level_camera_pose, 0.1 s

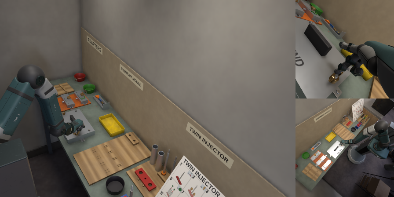R -296 1013 1053, 9 95 30, 49 -30 82, 0, tips 55 86 90, 25 45 124, 6 44 75. Base. Camera 1069, 7 57 82, 99 -12 0
R426753513509595530549470582000t500500500i500500500m500500500 B500500500

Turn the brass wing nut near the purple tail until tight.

R425754510509595530549470582000t474460489i491489494m500500501
